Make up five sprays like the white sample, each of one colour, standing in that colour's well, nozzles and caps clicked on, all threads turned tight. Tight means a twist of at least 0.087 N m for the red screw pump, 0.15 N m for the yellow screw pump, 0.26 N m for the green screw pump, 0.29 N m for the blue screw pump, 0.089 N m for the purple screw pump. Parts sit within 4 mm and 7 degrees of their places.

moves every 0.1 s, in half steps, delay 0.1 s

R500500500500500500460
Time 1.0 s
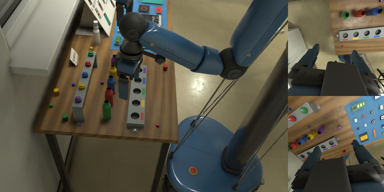C548 R489661510500600500532500595094e568609508 L498659406500600500532500595094e574625405

R510496479500500500460
R522492445500500500460
R531492420
R536490407500500500460
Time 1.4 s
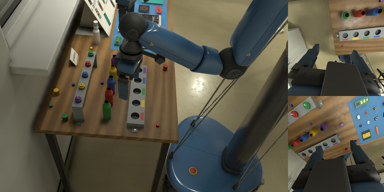C548 R491660505500600500532500595080e570610506 L498659406500600500532500595094e574625405

R534490413500500500470
R528490428
R519494454
hold
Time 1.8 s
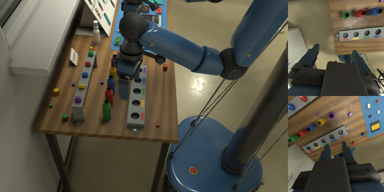C548 R498658485500600501532500595036e576613499 L498659406500600500532500595094e574625405

R502500498
hold
hold
B502497505
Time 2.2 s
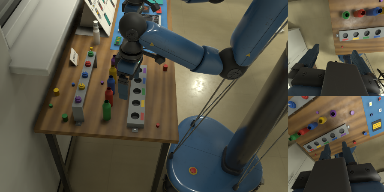C548 R499658484500600500532500595036e576613498 L498659406500600500532500595094e574625405

B508490516
B517481531
B524473543
L495500509 B529468552
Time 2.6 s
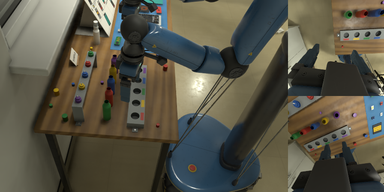C548 R494657481499600501525499597036e572613501 L499659403500600500525500597094e574625408

B531466555
B530467554
B525472547
B519479537
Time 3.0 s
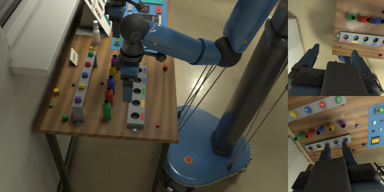C548 R481658479500600500509500600036e556613510 L499659403500600500509500600094e573625418

B511488522
B505494508
B507493501
B514486500
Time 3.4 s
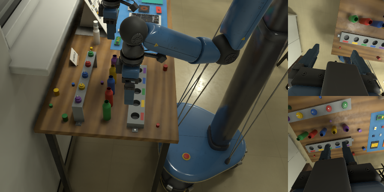C548 R477658476500600500504500600036e548613512 L499659401500600500504500600094e572625422

B519480500
B520478500
B517482500
B510491500
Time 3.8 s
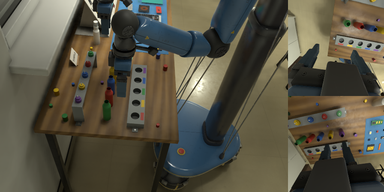C548 R469658485500600500504500600036e541613520 L491659410500600500504500600094e565625430

hold
hold
hold
hold
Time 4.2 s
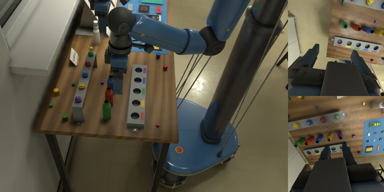C548 R469658486500600500504500600036e538613522 L491659411500600500504500600094e563625432

hold
hold
hold
hold
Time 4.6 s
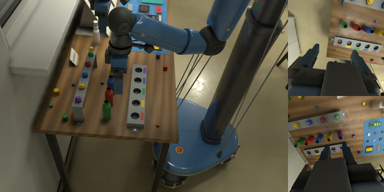C548 R468658487500600500504500600036e539613522 L490659412500600500504500600094e563625432

hold
hold
R500506500e500506500 L500506500e500506500
R498522504e500522500 L498520504e500522500
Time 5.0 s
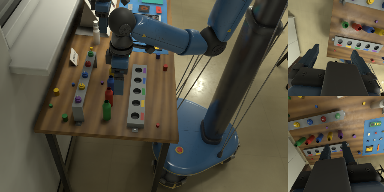C548 R469658486500600500504500600036e539613522 L491659411500600500504500600094e563625432

R498536504e500536500 L498536504e500536500
R498540500e500542500 L498540500e500542500
R500536498e498538500 L500536498e498538500
R502522498e500526500 L502522498e500526500
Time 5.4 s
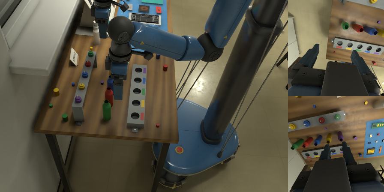C548 R468665487500600500504500600036e539620522 L490666412500600500504500600094e563632432

hold
hold
hold
hold
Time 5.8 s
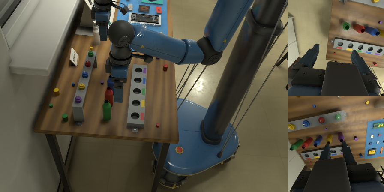C548 R468668486500600500504500600036e539623522 L490668411500600500504500600094e563635432

hold
R520522482498478516514 L479518527499494508460
R542546463492456533500 L458536555498488514460
R557556451485446540500 L450536574499486512460
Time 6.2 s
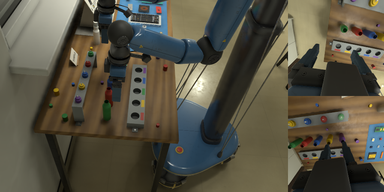C548 R470670485495600499497501600036e542625523 L488670413498600500502500600094e564635433

R562556440479444541500 L447530585501484508500
R560554429474444539500 L444528591502482502500
R557550419472444533500 L442526591504482498460
R554546411471446530500 L440524592506482497472
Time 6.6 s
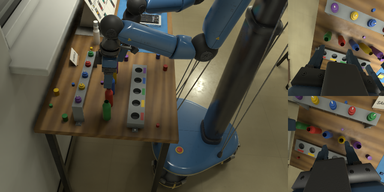C548 R484683469468591474451508587050e564634532 L476678434493600499488501599057e559635435

R556542407473450527500 L440522592504482498500
R556538407475454527500 L444520591504482496500
R556536407473454525500 L446520593504482496500
R556536409471454524500 L446518591502482496500
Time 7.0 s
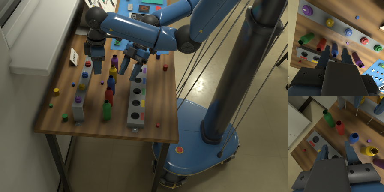C548 R494691451465578449424508564050e572636536 L464683451496600500476499597036e546631440

R555534415470456522500 L449518584502484496500
R541530437474462517500 L459514565502488498500
R525526459478470515500 L473508545500490498500
R519524470479474512500 L480506535500492498500
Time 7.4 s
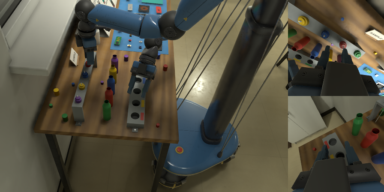C548 R505700433476559423405504532050e571635533 L454687470499600500464500593036e532624448

R514526480485480510500 L485504526
R505532491493490507500 L491502513500498500500
R500530498
R500516500
